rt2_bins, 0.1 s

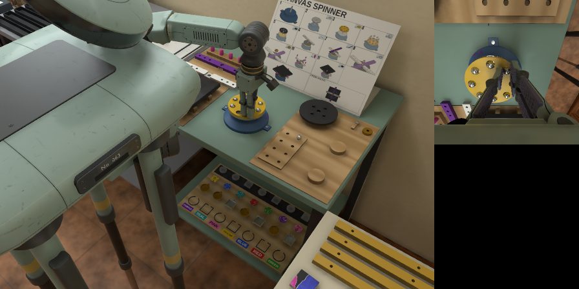R 563 -65 72, 0 0 -100, -100 0 0, 14. Base. Camera -212 -548 836, 55 44 -71, 61 -79 -1

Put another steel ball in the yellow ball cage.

0 128 128 128 128 128 128 193 128 128 128
